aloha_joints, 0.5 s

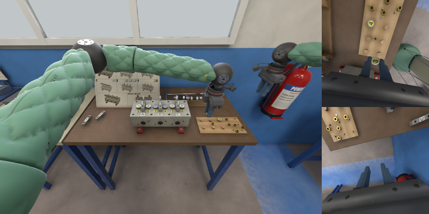R joints -45 114 38 100 104 -78 -65, 733 -562 152, 0 0 -100, 100 -1 0, 31. L joints 98 6 -97 101 -84 82 5, 614 -244 108, 0 -1 -100, -100 0 0, 22. Torso joints 563. Base. Head 0 39. Camera 148 -7 532, 77 0 -64, 0 -100 0
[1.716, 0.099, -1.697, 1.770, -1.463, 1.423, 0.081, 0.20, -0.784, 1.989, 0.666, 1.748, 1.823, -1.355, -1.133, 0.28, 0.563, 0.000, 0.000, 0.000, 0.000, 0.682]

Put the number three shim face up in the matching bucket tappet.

[1.783, 0.300, -1.660, 1.886, -1.393, 1.479, -0.004, 0.00, -0.785, 1.988, 0.665, 1.747, 1.823, -1.355, -1.134, 0.28, 0.563, 0.000, 0.000, 0.000, 0.000, 0.682]
